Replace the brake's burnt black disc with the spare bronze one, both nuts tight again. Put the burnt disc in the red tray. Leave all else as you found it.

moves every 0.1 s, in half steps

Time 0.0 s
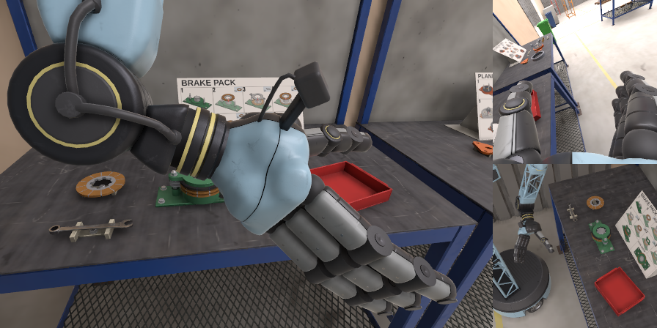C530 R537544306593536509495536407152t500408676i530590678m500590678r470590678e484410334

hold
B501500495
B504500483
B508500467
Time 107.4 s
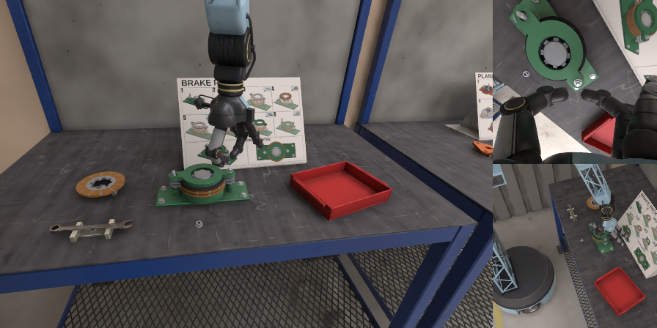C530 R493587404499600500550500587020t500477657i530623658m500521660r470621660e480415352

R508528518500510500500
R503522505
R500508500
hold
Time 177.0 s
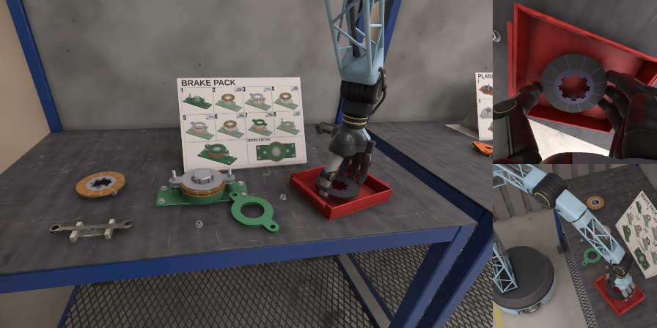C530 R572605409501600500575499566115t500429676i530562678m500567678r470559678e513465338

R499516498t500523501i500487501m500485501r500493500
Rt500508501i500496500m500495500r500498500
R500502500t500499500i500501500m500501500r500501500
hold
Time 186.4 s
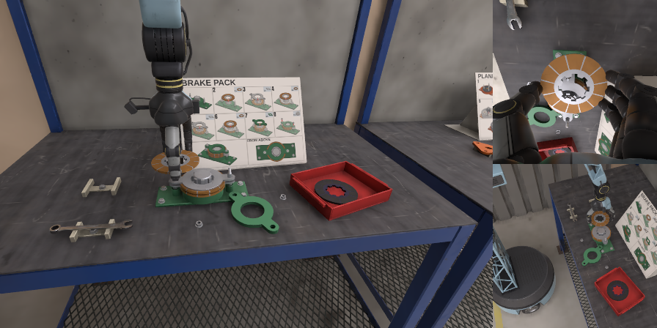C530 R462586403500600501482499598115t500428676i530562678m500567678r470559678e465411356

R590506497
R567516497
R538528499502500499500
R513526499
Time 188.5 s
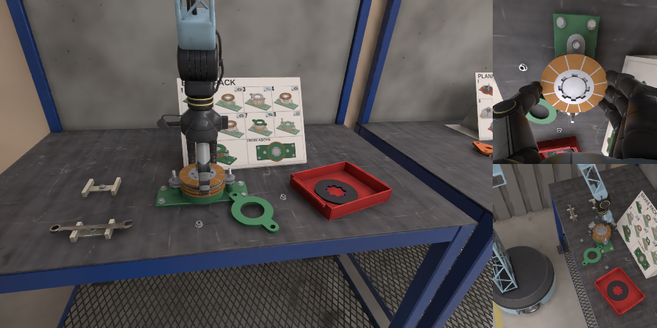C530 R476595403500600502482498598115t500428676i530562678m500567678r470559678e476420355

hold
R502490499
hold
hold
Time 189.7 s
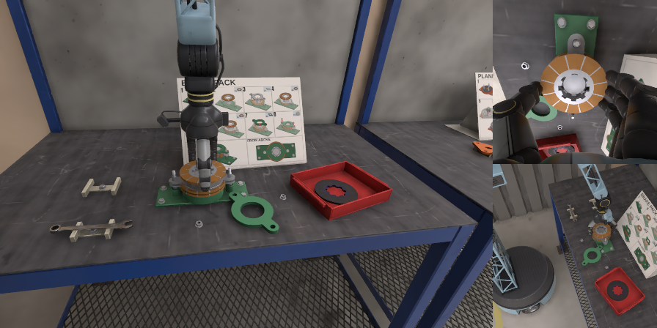C530 R477592403500600502482498598115t500428676i530562678m500567678r470559678e476417355

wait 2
R498498501500502500500
R498498501
R498500501
R498504501
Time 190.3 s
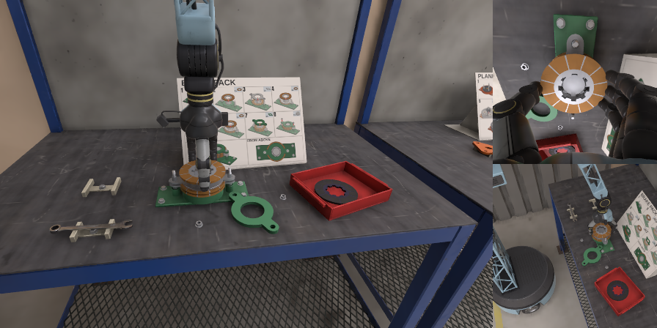C530 R476593403500600502483498598115t500428676i530562678m500567678r470559678e476418355

R498508501
R500510500
R499510498
R499508498
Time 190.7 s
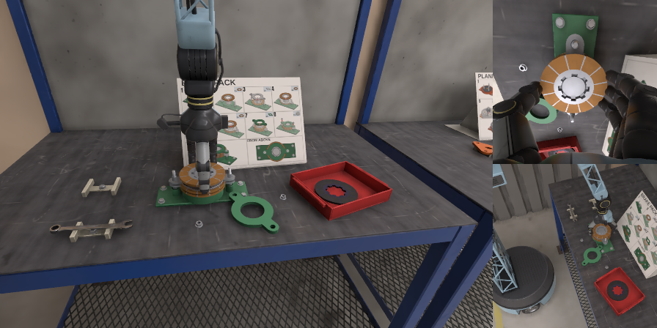C530 R476595403500600502483498598115t500428676i530562678m500567678r470559678e475420355

R500494500
hold
hold
hold
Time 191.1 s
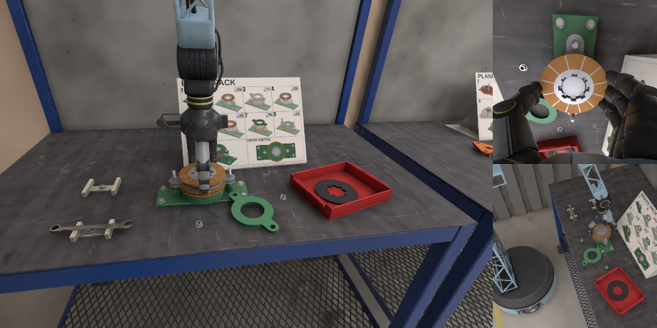C530 R476594403500600502483498598115t500428676i530561678m500567678r470559678e475419355

hold
R500498500
R500494500
R500488500
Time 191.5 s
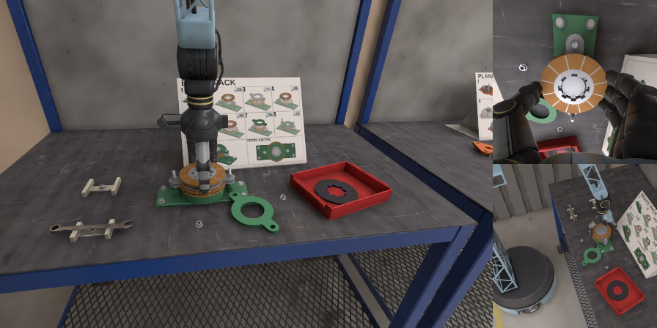C530 R476594403500600502483498598115t500428676i530561678m500567678r470559678e475419355

R500486500
R499488498
R499494498
hold
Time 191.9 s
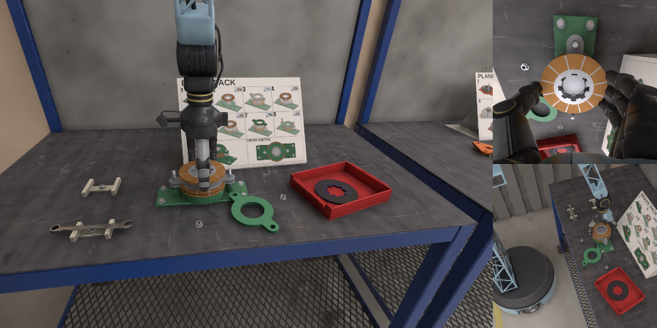C530 R476592403500600502483498598115t500428676i530561678m500567678r470559678e475418355

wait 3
R500500500
R500502500
R502504499
R500506500
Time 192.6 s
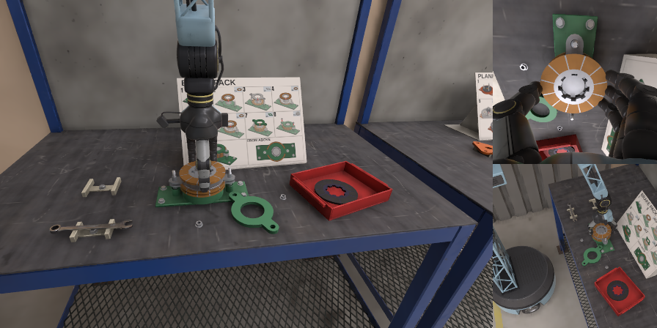C530 R476593403500600502483498598115t500428676i530561678m500567678r470559678e475418355

R499510498
R499510498
R500510500
R501510502
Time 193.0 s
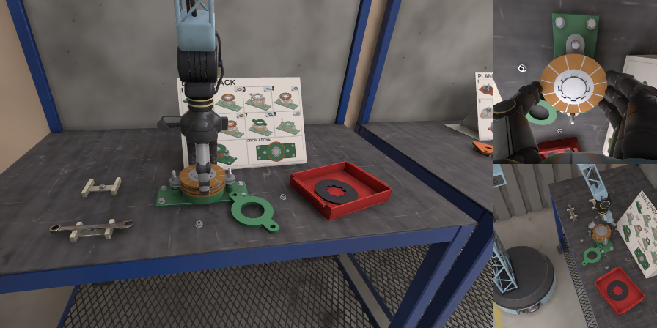C530 R476596403500600502483498598115t500428676i530561678m500567678r470558678e475420356

R501508502
R501508502
Ri500484499r500489500
R500496500
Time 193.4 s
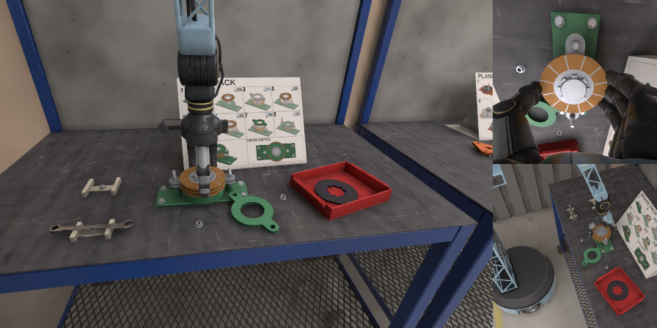C530 R476597403500600502483498598115t500428676i530561678m500566678r470558678e475422356

hold
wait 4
Rt500527501i500487500m500482501r500491501
R503500501t500511501i500494500m500493500r500496500
Rt500499500i500501500m500501500r500500499
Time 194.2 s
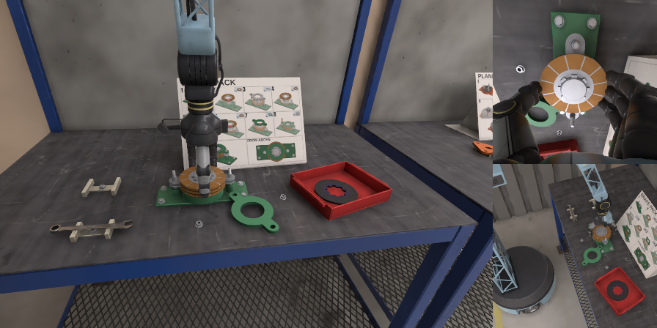C530 R476597403500600502483498598117t500427675i530562678m500567678r470559679e475422356

Rr500501500
R500500500i500501500m500501500r500501500
R500496500t500500501i500501500m500501500r500501500
R499478498t500499500i500502500m500502500r500502500
R501456497500502500500t500499500
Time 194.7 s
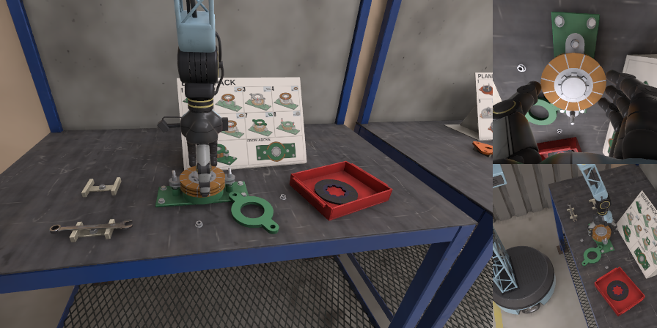C530 R476595403500600502483498598121t500425676i530564678m500569678r470561678e475421356

R504442495500506500500t500497500i500506500m500505500r500507500
R510444490498510501500i500508500m500506500r500511500
R526462485498522501500t500499500m500504500
R539486476498534501500t500502500m500501500
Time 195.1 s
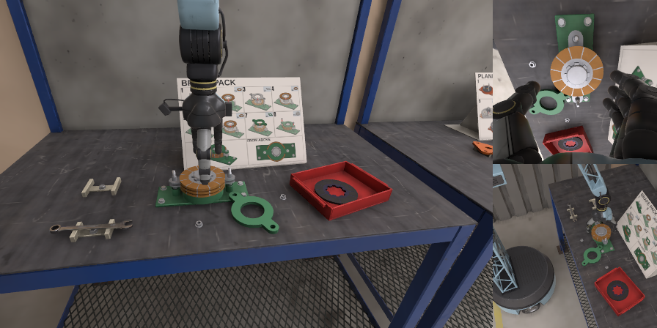C530 R480585401500600502494498600128t500423676i530572678m500574678r470571679e476411352

R546500472498540501500m500499500
R548502471498540501500t500502500m500498500
R548500471498540501500
R547500469500542500500
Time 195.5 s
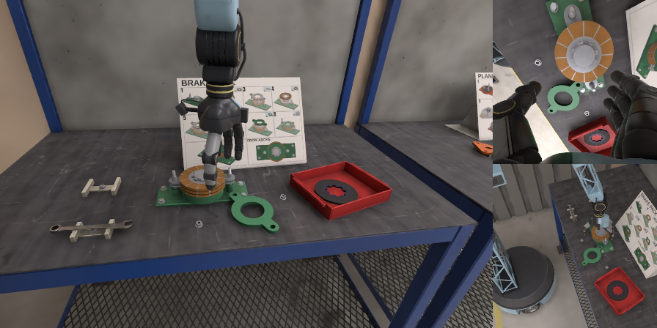C530 R489585395500600501523499597124t500425676i530572678m500573678r470572678e480410350

R547498469500542500500
R548498471500540500500
R549498473498540501500
R548500471498540501500
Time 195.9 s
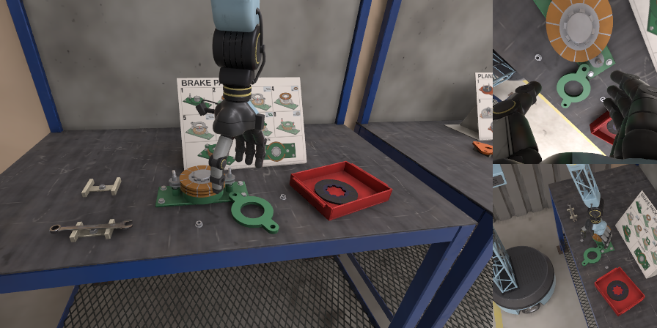C530 R499585389500600501550500587124t500425676i530572678m500573678r470572678e484409347

R546500472498540501500
R546502472500540500500
R543506474499536498500
R537516477499532498500
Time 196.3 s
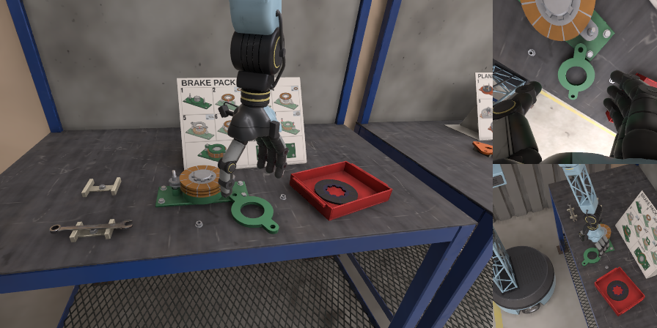C530 R508586383500600500571500570124t500425676i530572678m500573678r470572678e488409345

R522536486498520501500
R511554491500510500500
R504560495
R500552500
